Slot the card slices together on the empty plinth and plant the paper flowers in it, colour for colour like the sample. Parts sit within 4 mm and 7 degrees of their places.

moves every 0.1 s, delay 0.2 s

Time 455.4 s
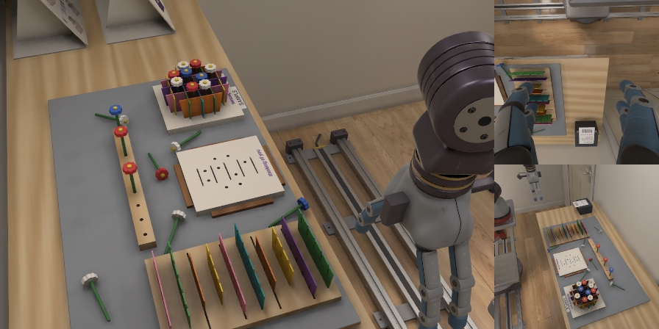C544 R551631340500600500533500405126t518426647i518574647m482574647r482426647e634524338

hold
B500495500
B500484500
B500468500
B500453500
B500442500
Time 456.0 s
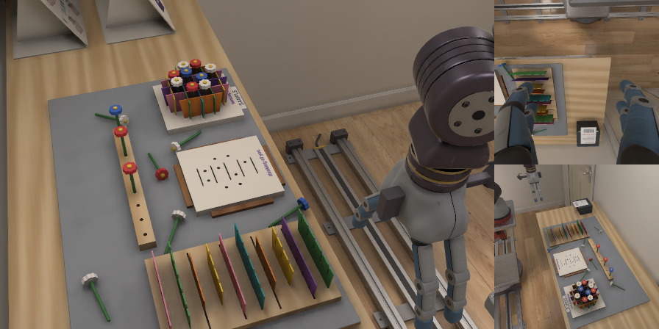C544 R550631343500600500533500405126t518426647i518574647m482574647r482426647e633524341

B500438500
B499441500
B499449500
B500461500
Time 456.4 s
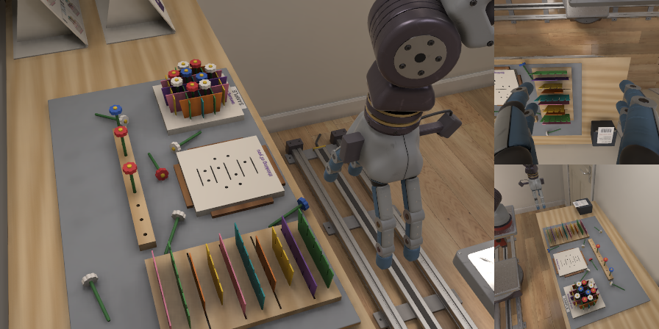C544 R542631365500600500533500405126t518426647i518574647m482574647r482426647e627524361

B501477500
hold
hold
hold
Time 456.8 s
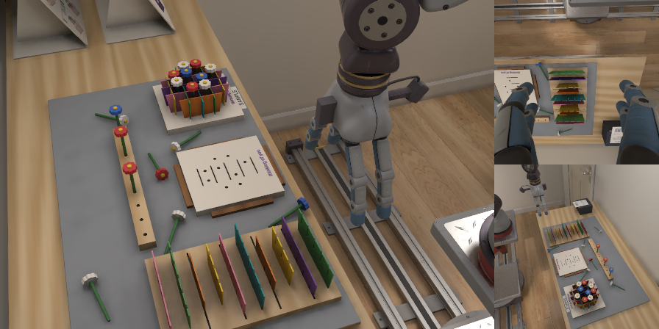C544 R538631379500600500533500405126t518426647i518574647m482574647r482426647e621524377

hold
hold
R498503500500503500500t500501500i500499500m500499500r500501500
R495505500500507500500t500505500i500495500m500495500r500505500
R494507500500508500500t500508500i500492500m500492500r500508500
